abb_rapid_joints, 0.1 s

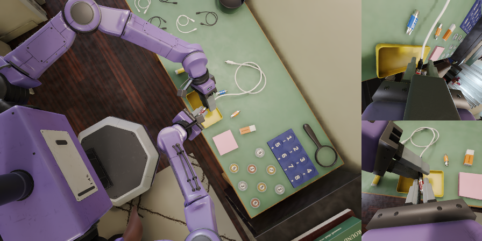R joints 108 23 48 117 14 63 94, 528 -41 63, 71 18 -69, 24 -97 0, 13. L joints 91 21 65 73 131 48 -162, 567 -30 56, -3 -68 -73, 18 -72 67, 30. Torso joints 641. Camera 419 -94 998, 3 7 -100, 87 -50 -1
T_ROB_R: MoveAbsJ [108.1,22.9,47.7,116.6,14.0,62.9,94.4], vmax, fine, tool0;
T_ROB_R: g_MoveTo 12.9;
T_ROB_L: MoveAbsJ [91.0,21.3,64.5,72.6,131.3,48.2,-161.7], vmax, fine, tool0;
T_ROB_L: g_MoveTo 29.9;
Set_torso [640.7];

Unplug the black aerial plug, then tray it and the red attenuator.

T_ROB_R: MoveAbsJ [108.1,22.9,47.7,116.6,13.9,62.9,94.4], vmax, fine, tool0;
T_ROB_R: g_MoveTo 0.0;
T_ROB_L: MoveAbsJ [90.9,21.3,64.5,72.7,131.2,48.0,-161.6], vmax, fine, tool0;
